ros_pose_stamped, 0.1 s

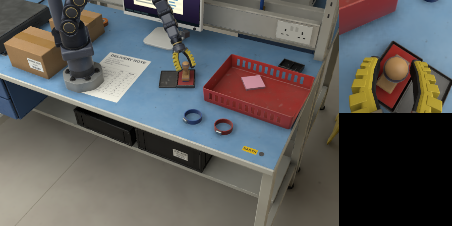R 398 -141 70, 10 -74 -66, -99 -15 1, 41. Camera 20 -1390 998, 17 72 -67, 96 -28 -5
pose: {position: {x: 0.3982, y: -0.1410, z: 0.0705}, orientation: {x: 0.691, y: -0.595, z: 0.309, w: 0.271}}
gripper: {position: 0.0408}

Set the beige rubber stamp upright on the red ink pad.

pose: {position: {x: 0.3984, y: -0.1411, z: 0.0698}, orientation: {x: 0.691, y: -0.595, z: 0.310, w: 0.271}}
gripper: {position: 0.0538}
